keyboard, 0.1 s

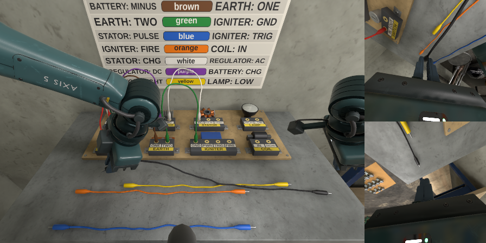R 375 342 249, 44 90 4, 21 -15 97, 0. L -169 343 248, -49 87 3, 36 23 -90, 10. Base. Head 0 40. Camera 468, 0 64 76, 100 0 0

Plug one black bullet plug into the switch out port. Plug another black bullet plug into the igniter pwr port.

R> f3 k1 l1 z17 L> x10
